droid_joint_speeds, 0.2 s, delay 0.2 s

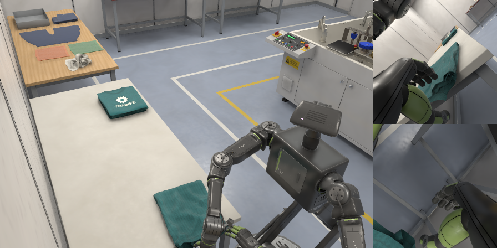R joints 86 -7 -100 48 -94 74 140, 560 37 41, 21 -59 -78, 0 80 -60, 64, tips 15 7 124, 21 86 125, 4 86 125, -13 87 122, -27 89 109. L joints 32 52 -56 112 119 -32 -79, 385 46 43, 21 -59 -78, 0 80 -60, 63, tips 15 -8 124, 21 -86 125, 4 -86 126, -12 -87 122, -28 -89 109. Torso joints 374. Base. Camera 998 691 1274, -39 -71 -58, -88 47 2

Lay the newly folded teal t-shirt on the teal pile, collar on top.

[-0.29, -0.37, 0.00, -0.46, -0.61, 0.27, -0.20, 0.33, 0.000, 0.000, 0.000, 0.000, 0.000, 0.000, 0.000, 0.000, 0.000, 0.000, 0.000, 0.000, 0.000, 0.000, 0.000, -0.72, -0.44, 0.57, -0.35, 0.55, -0.32, -1.05, 0.34, 0.000, 0.000, 0.000, 0.000, 0.000, 0.000, 0.000, 0.000, 0.000, 0.000, 0.000, 0.000, 0.000, 0.000, 0.000, 0.004, 0.000, 0.000, 0.00]
